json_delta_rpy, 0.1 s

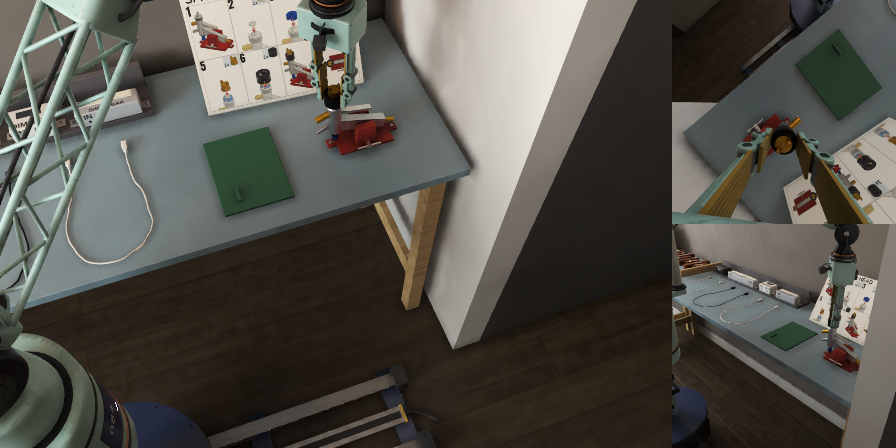R 767 501 178, 0 0 -100, -70 72 0, 45. Base. Camera 467 -473 1210, 16 52 -84, 95 -31 -1

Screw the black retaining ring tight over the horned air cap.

{"arm": {"rotation": {"roll": -0.1, "pitch": 0.0, "yaw": -0.5}, "grip": 0.32}}
